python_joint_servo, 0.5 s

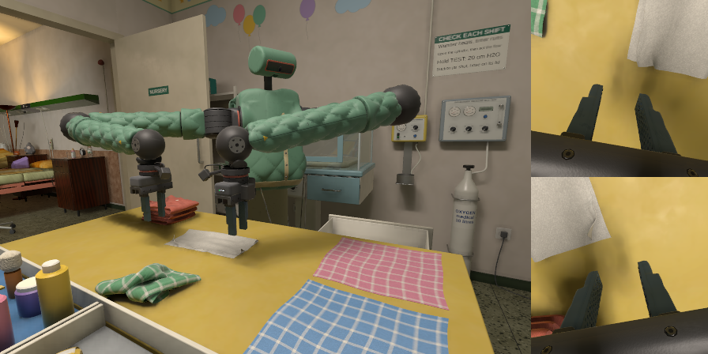R joints 97 89 -107 134 83 -83 -3, 503 -463 913, 0 -1 -100, 75 -66 1, 40. L joints 93 6 -101 94 92 -79 -44, 679 -234 913, 0 0 -100, -75 66 1, 36. Torso joints 647. Base. Camera 1330 -298 1143, -97 20 -16, 21 98 -2
right.servo_j([1.696, 1.548, -1.861, 2.333, 1.444, -1.450, -0.056])
right.gripper.move(0.040)
left.servo_j([1.629, 0.098, -1.766, 1.632, 1.614, -1.377, -0.772])
left.gripper.move(0.036)
torso.move(0.647)
base.move(0.000, 0.000, 0.000)

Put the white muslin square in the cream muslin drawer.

right.servo_j([1.687, 1.523, -1.850, 2.293, 1.458, -1.418, -0.248])
left.servo_j([1.623, 0.128, -1.758, 1.720, 1.605, -1.360, -0.538])
